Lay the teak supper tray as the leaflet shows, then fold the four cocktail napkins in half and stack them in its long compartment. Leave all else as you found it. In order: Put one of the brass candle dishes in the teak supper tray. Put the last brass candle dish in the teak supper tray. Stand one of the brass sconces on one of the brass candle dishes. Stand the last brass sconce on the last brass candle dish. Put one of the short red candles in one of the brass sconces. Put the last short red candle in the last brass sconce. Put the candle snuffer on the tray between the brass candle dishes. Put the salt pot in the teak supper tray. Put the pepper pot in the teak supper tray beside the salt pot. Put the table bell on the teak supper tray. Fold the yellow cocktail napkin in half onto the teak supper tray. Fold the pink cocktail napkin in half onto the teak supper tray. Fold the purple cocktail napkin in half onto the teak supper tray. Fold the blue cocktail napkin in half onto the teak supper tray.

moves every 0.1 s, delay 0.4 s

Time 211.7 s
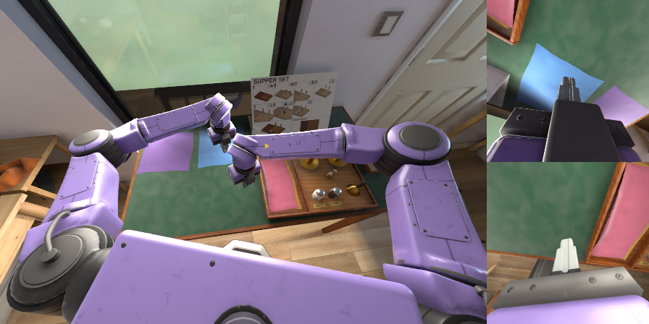C558 R498642316500600500589500546000e579565297 L477642356500600500411500455000e406586315 E510558

R499500499 B500500583
B500500586
B500500587
B500500588
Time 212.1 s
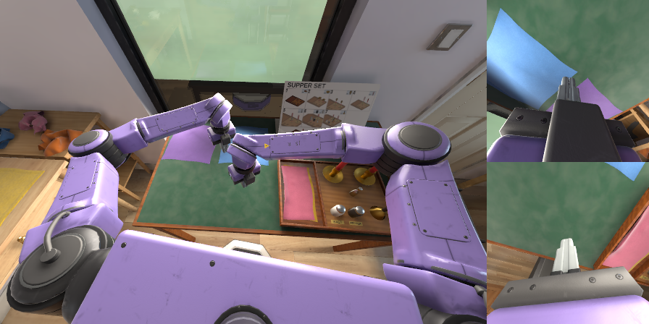C558 R498642316500600499589501546000e579565297 L477642356500600500411500455000e407586316 E510558

B500500587
B500500585
B500500582
B500500579
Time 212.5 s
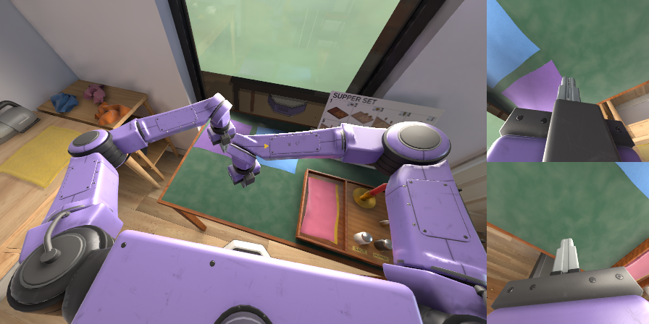C558 R498642316500600500589500546000e580565296 L477642356501600500411500455000e407586316 E510558

B500500574
B500500567
B500500560
B500500553
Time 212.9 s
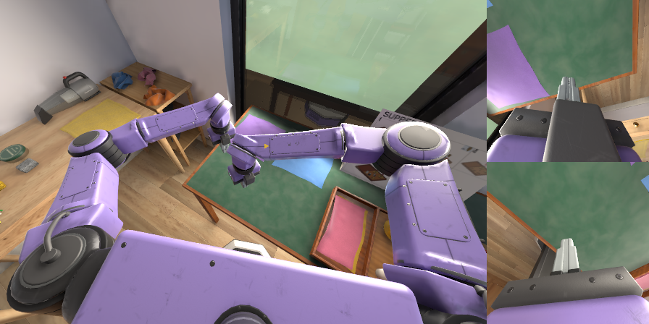C558 R498642316500600499589500546000e579565297 L477642356501600500411501455000e407586316 E510558

R501500500 B500500545
B500500536
R501500500 L501500500 B500500526
B500500517
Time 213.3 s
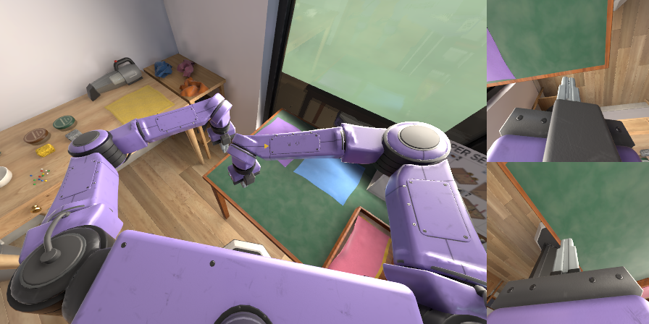C558 R498642316500600500589500546000e579565297 L477642356501600500411501455000e406586315 E510558

R502500500 L502500500
L502500500 B509500502
B523500499
B540500500
